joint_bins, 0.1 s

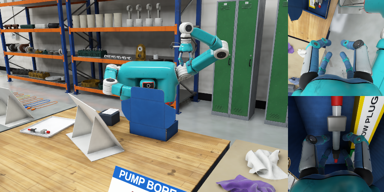R joints 88 6 -81 78 81 -82 154, 398 88 820, 6 -1 -100, 43 -90 3, 49, tips 0 -30 123, 30 0 123, 0 33 123, -30 0 123. L joints 124 83 -69 109 -45 115 -70, 302 288 1224, -1 0 -100, -70 -71 0, 36, tips 0 25 123, 25 0 123, 0 -24 123, -24 0 123. Torso joints 387. Base. Camera 1894 339 1454, -95 -19 -26, -19 98 -2

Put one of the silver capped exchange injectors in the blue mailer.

130 129 131 130 130 125 129 99 128 128 128 128 128 128 128 128 128 128 128 128 128 128 128 128 128 128 128 73 128 128 128 128 128 128 128 128 128 128 128 128 128 128 128 128
